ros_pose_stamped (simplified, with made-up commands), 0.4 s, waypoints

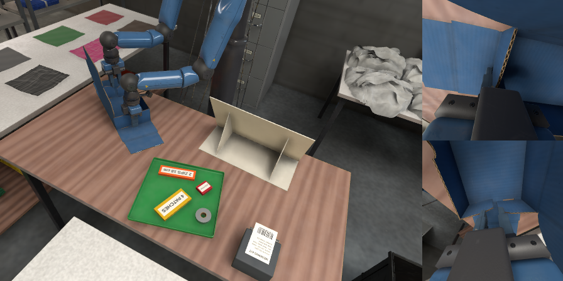R 489 -95 84, -1 0 -100, 100 8 -1, 27. L 492 148 16, 0 0 -100, 1 -100 0, 6. Base. Camera 760 1061 863, -45 -55 -70, -84 52 12
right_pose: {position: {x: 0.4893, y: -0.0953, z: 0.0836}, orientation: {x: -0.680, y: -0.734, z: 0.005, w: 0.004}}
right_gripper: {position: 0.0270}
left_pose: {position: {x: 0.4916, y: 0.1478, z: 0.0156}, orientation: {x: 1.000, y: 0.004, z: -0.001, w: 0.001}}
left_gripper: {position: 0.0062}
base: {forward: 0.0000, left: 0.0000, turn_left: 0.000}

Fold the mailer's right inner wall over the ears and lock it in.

right_pose: {position: {x: 0.4882, y: -0.0972, z: 0.0843}, orientation: {x: -0.684, y: -0.730, z: 0.002, w: 0.000}}
right_gripper: {position: 0.0268}
left_pose: {position: {x: 0.4914, y: 0.1470, z: 0.0073}, orientation: {x: 1.000, y: 0.004, z: 0.000, w: 0.002}}
left_gripper: {position: 0.0000}
base: {forward: -0.0003, left: 0.0000, turn_left: 0.000}
